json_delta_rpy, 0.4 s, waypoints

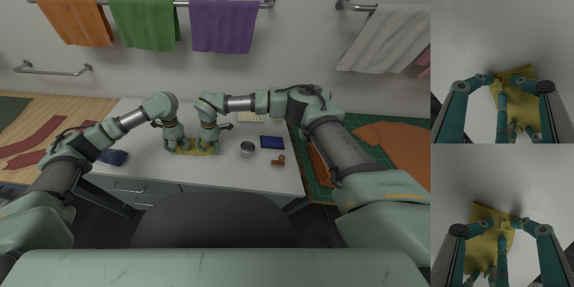R 494 24 439, 0 0 -100, -96 28 0, 35, tips 0 -25 146, 22 13 146, -22 12 146. L 501 170 439, -1 -1 -100, 98 17 -1, 34, tips 0 25 147, 22 -12 146, -22 -12 147. Base. Head 0 52. Camera 102 1 972, 62 0 -79, 0 -100 0

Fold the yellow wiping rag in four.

{"right": {"position": {"x": 0.2, "y": -1.0, "z": 35.2}, "rotation": {"roll": 0.0, "pitch": 0.0, "yaw": -5.6}, "grip": 0.25, "thumb": {"thumb_x": 0.0, "thumb_y": 0.1, "thumb_z": 0.0}, "index": {"index_x": 0.9, "index_y": 0.2, "index_z": 0.0}, "middle": {"middle_x": -0.1, "middle_y": 0.8, "middle_z": 0.0}}, "left": {"position": {"x": 0.4, "y": 5.2, "z": 33.0}, "rotation": {"roll": -0.1, "pitch": -0.5, "yaw": -0.4}, "grip": 0.25, "thumb": {"thumb_x": 0.0, "thumb_y": -0.2, "thumb_z": -0.1}, "index": {"index_x": 0.1, "index_y": 0.1, "index_z": 0.1}, "middle": {"middle_x": -1.0, "middle_y": -0.6, "middle_z": 0.3}}, "base": {"forward": 0.0, "left": 0.2, "turn_left": 0.0}}
